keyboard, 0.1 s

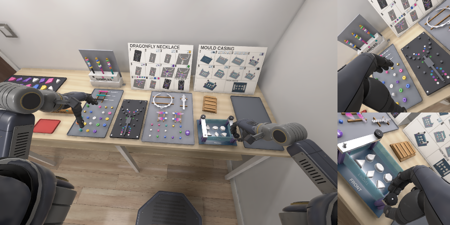R 335 582 303, 0 100 -1, -27 1 96, 28, tips 15 25 124, 24 68 125, 7 68 125, -10 40 66, -22 39 59. L -333 435 329, 0 100 0, -9 0 -100, 96, tips 15 12 123, 21 -106 124, 4 -106 125, -13 -107 122, -28 -104 102. Base. Camera 665, 0 79 61, 100 0 0

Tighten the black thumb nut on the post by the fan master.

R> q9 x1
